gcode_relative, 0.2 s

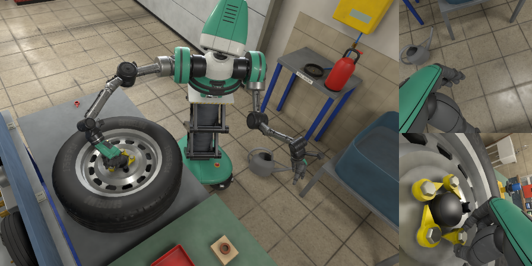R 577 -518 189, 39 -8 -92, 23 97 1, 12, tips 15 26 124, 16 62 126, 7 45 62, -10 43 55, -22 42 51. L 618 372 132, 55 -10 -83, 55 -70 46, 96, tips 15 12 123, 21 -106 124, 4 -106 125, -13 -107 122, -28 -104 102. Base. Camera 1251 -294 1185, -66 14 -74, 8 99 11

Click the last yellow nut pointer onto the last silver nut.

T1 G91 G1 X-0.6 Y-0.3 Z-4.0 A0.0 B0.0 C0.0 S0.0
T1 M100 (thumb) 1.8 12.6 -6.5
T1 M100 (index) 2.6 -10.3 -7.6
